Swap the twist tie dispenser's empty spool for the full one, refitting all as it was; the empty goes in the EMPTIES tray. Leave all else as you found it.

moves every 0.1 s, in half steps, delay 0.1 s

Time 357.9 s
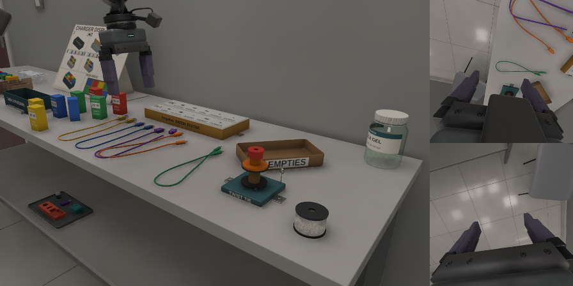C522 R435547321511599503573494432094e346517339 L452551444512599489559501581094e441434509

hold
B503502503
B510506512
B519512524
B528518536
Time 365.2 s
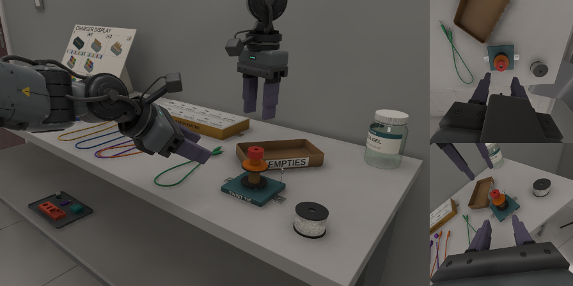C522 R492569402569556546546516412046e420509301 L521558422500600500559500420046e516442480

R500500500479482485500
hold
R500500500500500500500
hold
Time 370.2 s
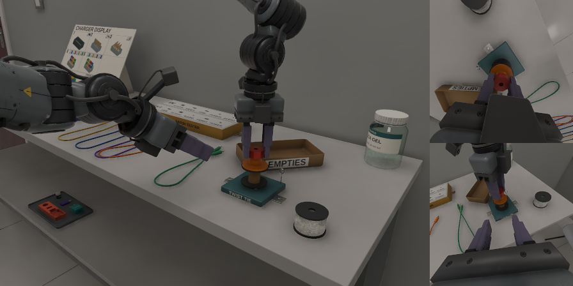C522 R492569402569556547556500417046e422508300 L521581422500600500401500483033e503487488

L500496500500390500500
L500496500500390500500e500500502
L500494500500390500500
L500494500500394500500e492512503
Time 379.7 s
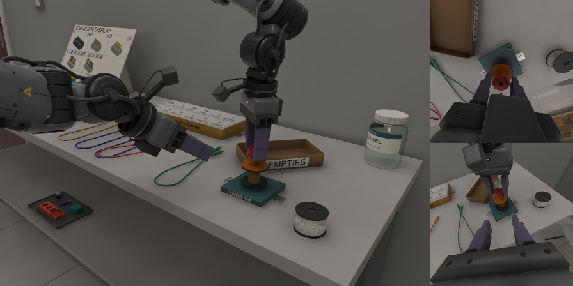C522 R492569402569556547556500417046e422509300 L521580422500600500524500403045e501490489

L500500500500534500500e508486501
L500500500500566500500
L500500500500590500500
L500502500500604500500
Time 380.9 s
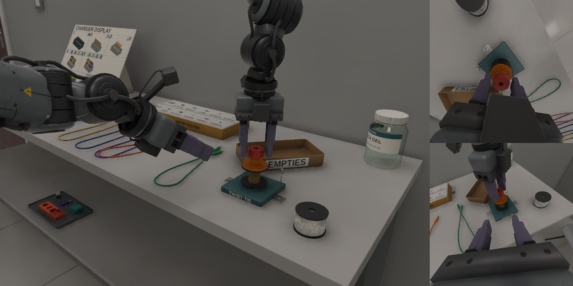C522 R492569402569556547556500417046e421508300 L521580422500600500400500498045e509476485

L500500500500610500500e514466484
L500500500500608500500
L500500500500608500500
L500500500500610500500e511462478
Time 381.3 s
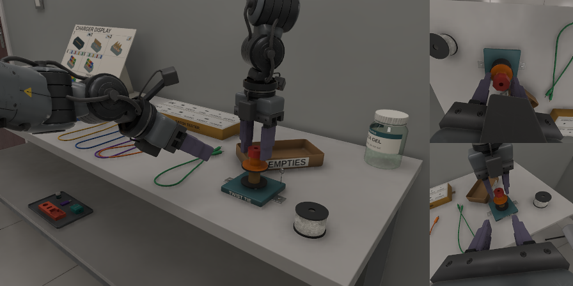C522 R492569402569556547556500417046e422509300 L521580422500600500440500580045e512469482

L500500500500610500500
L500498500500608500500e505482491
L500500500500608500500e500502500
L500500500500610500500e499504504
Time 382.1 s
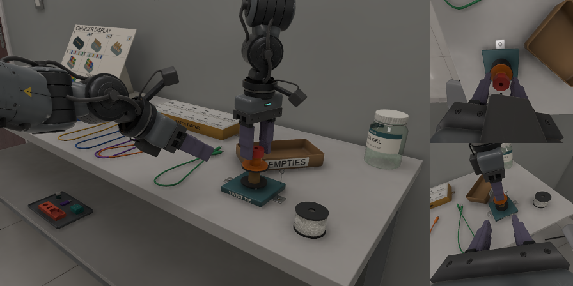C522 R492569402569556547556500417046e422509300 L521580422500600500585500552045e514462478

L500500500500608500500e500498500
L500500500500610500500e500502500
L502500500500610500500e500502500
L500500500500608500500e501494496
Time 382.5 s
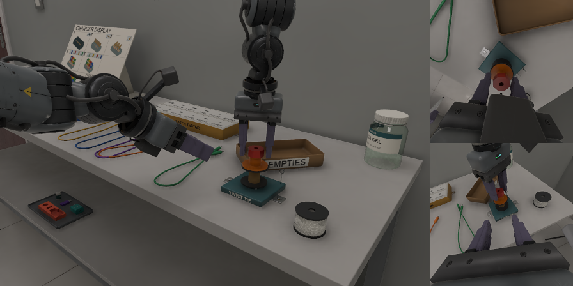C522 R492569402569556547556500417046e422509300 L521580422500600500596500473045e514462478

L500500500500596500500
L500500500500580500500
L500500500500548502500
hold
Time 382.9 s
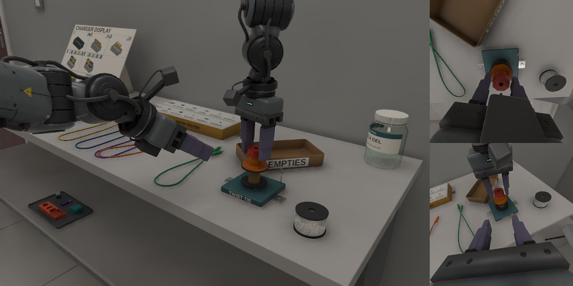C522 R492569402569556547556500417046e422509300 L521580422500600500554500416045e514459475

hold
L500500500500500500460
L500500500500500500460
L500500500500500500460
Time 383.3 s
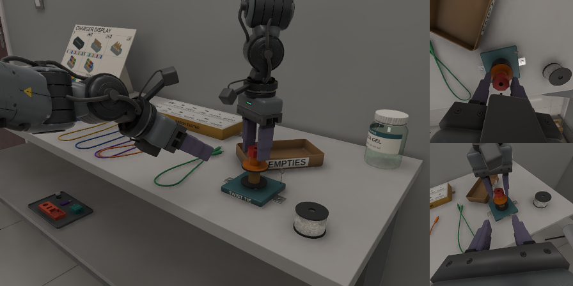C522 R492569402569556547556500417046e422509300 L521580422500600500547500412045e514459474

hold
L500500500500500500464
hold
L500500500500494500500
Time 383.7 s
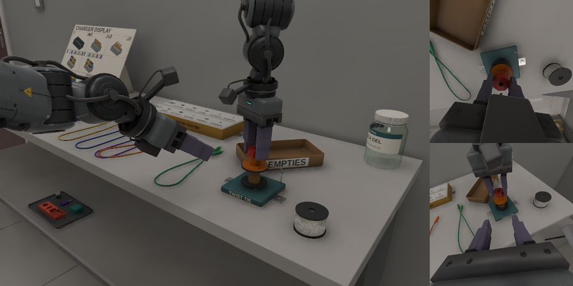C522 R492569402569556547556500417046e422509300 L521580422500600500547501412035e514459474

L500500500500466500500
L500500500500434500500
L500500500500410498500
L500500500500396500500
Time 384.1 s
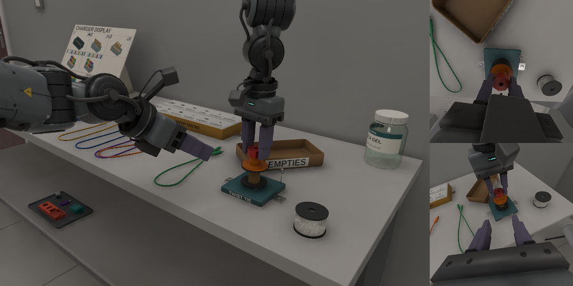C522 R492569402569556547556500417046e422509300 L521580422500600500574500433035e514461477

L500500500500392500500
L500500500500390500500
L500500500500390500500
L500500500500390500500
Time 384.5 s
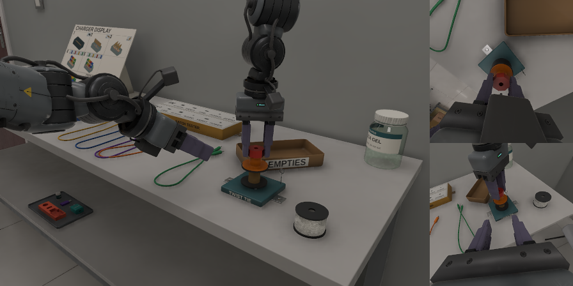C522 R492569402569556547556500417046e422509300 L521580422500600500600500509035e512469482

L500500500500392500500
L500500500500392500500
L500500500500390500500
L500498500502390500500
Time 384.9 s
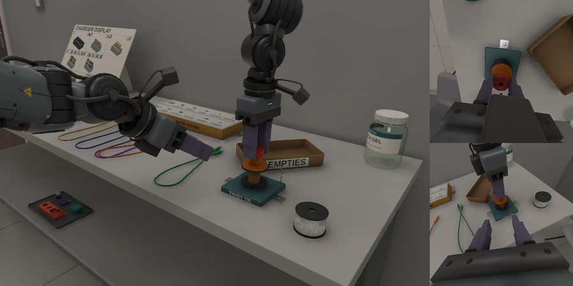C522 R492569402569556547556500417046e422509300 L521580422500600500560500580035e509476486

L500498500500390500500
L500498500500390500500
L500498500500392502500
L500498500500392502500
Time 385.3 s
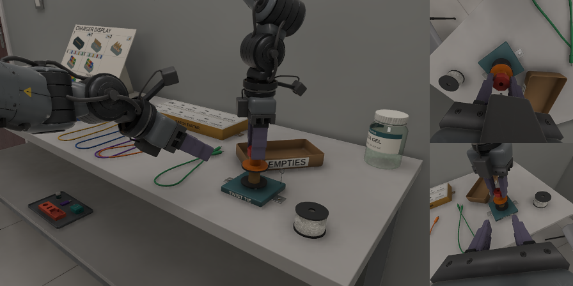C522 R492569402569556547556500417046e422509300 L521580422500600500481500598035e505483488

L500498500500390500500e496506499
L500498500500390500500
L500498500500390502500e502498498
L500498500500390502500e504496499
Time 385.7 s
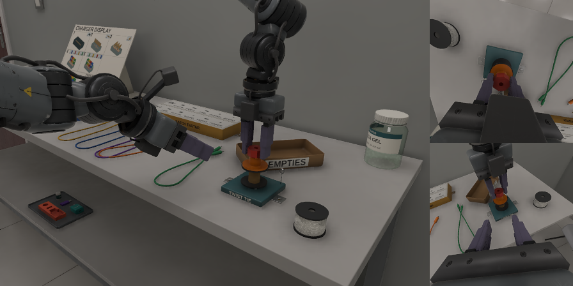C522 R492569402569556547556500417046e422508300 L521580422500600500415500552035e503487489

L500498500500392502500e504496499
L500498500500392500500e502496500
L500498500500390500500e500498500
L500498500500390502500e502496500
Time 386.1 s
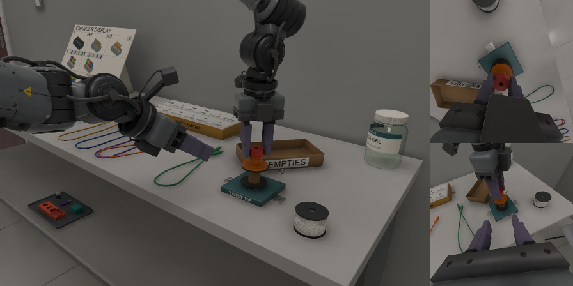C522 R492569402569556547556500417046e421509300 L521580422500600500404500473035e504486488

L500498500500390500500e500500500
L500496500500390500500e500498502
L500496500498390500500
L500496500500394500500
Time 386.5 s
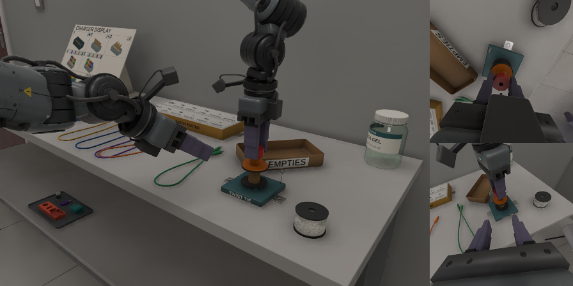C522 R492569402569556547556500417046e422509300 L521580422500600500456500410035e504486488

L500496500500404500500e488518504
L500496500498418500500
L500496500500452500500
hold
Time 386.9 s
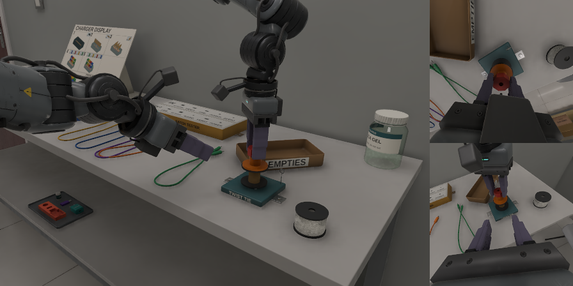C522 R492569402569556547556500417046e422509300 L521580422500600500521500402035e501490489

hold
hold
L500496500500500500510
hold
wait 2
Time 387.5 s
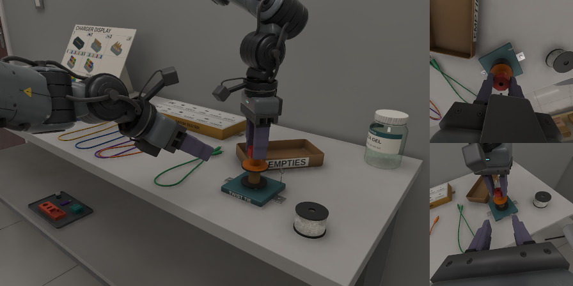C522 R492569402569556547556500417046e422509300 L521580422500600500523500403035e501491489

hold
hold
L500502500500518500500
L500502500500548500500
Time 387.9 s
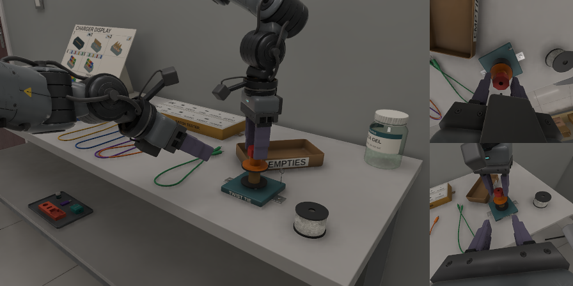C522 R492569402569556547556500417046e422509300 L521579422500600500522500402045e501490489

L500500500500578500500
L498500500500598500500e516474499
L500500502500606500500
L500500502500608500500
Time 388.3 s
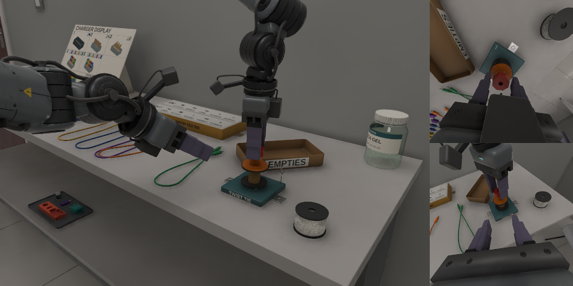C522 R492569402569556547556500417046e421509300 L521580422500600500461500408045e503487488

L500500498500610502500
L500500498500610502500e517468491
L502500500500608500500
L500500502500610500500
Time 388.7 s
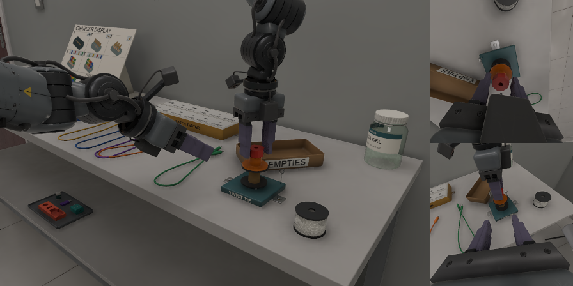C522 R492569402569556547556500417046e421509300 L521580422500600500406500467045e507481487

L498500500500610500500e515468490
L500500500500610500500
L500500500498608500500
L500500500498608500500e514466486
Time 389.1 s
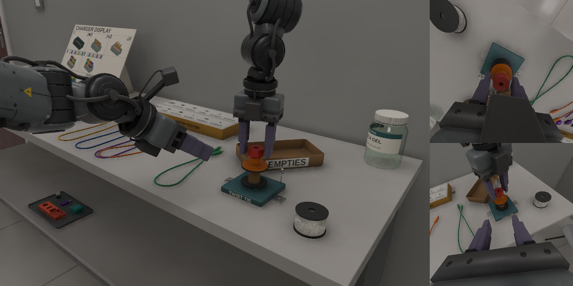C522 R492569402569556547556500417046e422509300 L521580422500600500412500548045e510474485

L500500500500610500500
L502498500500610500500
L500500500500608500500
L500500500500610500500
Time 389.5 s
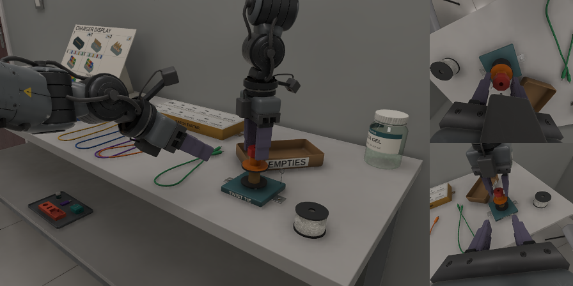C522 R492569402569556547556500417046e421509300 L521580422500600500476500597045e512467481

L498500498500610500500e505478483
L500500500500608500500e501492496
L500500500500608500500e499502504
L502500500498608500500e500500502
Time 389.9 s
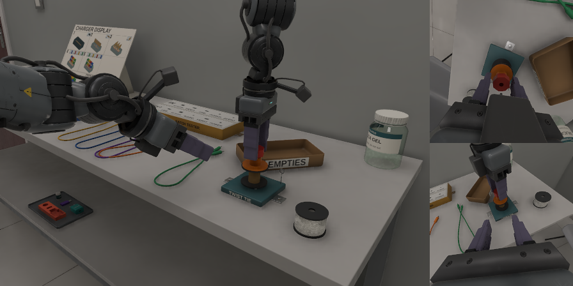C522 R492569402569556547556500417046e422509300 L521580422500600500556500583045e514463478

L500500500500610500500e500500500
L500500500500610500500e500498500
L500500500500610500500e501494496
L500500502500608500500e500498502
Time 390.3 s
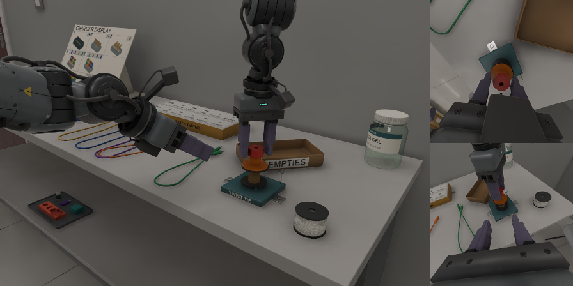C522 R492569402569556547556500417046e422509300 L521580422500600500599500515045e514462478

L500500500500610500500e499504504
L500502500500610500500
L500500498500602500500
L502498500500588500500
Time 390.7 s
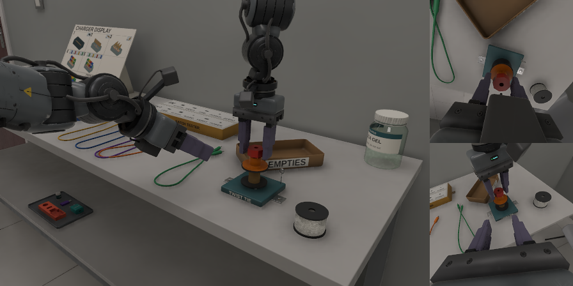C522 R492569402569556547556500417046e422509300 L521580422500600500578500437045e514461477

L500500500500562500500
L498502500500530500500
L498500500
hold
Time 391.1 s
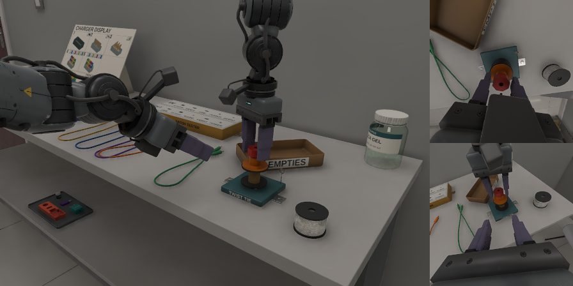C522 R492569402569556547556500417046e422509300 L521580422500600500549500413045e514457473

L500500500500498500460
L500500500500498500460
L500500500500500500460
hold
hold
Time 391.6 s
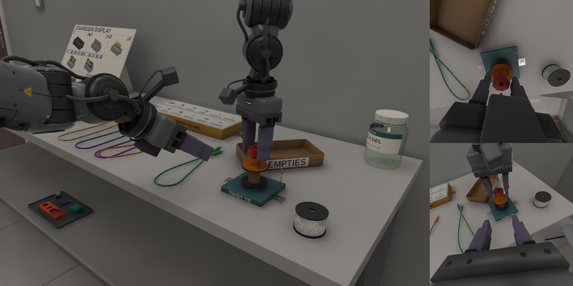C522 R492569402569556547556500417046e422509300 L521580422500600500549500413045e514457473

L500500500500500500466
hold
hold
L500500500500482500500
L500500500500448500500
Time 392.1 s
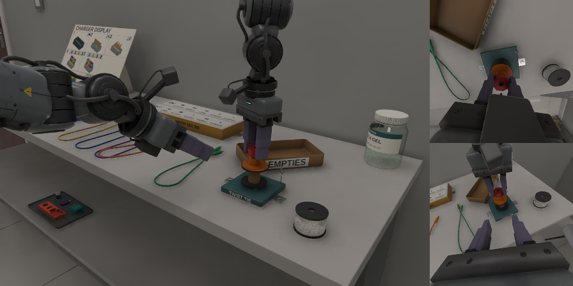C522 R492569402569556547556500417046e422509300 L521580422500600500549500413033e514457473

L500500500500420500500
L500500500500402500500
L500498500500394500500
L500498500500392500500
